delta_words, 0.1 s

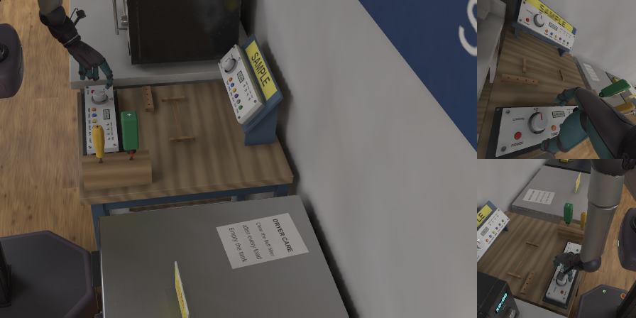R -395 1083 1622, 1 100 0, 93 0 -38, 79, tips 15 0 125, 23 94 125, 7 94 125, -10 41 66, -21 39 59. Base. Camera 1209, 3 65 76, 100 -5 0

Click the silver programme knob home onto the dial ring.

R left 7 up 37 near 11 tipaway 0 open 1t500499500i500500500m500500500r500499500l500500500 B500500500
